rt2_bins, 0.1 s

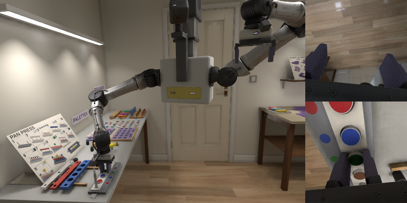R 455 -326 813, 0 0 -100, 36 -93 0, 25. L 342 336 1347, 0 0 -100, 0 -100 0, 94. Base. Camera 1069 288 1333, -88 -44 -19, -44 90 -5

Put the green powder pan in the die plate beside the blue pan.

0 128 128 128 128 128 128 117 128 128 128 128 128 128 0 128 128 128
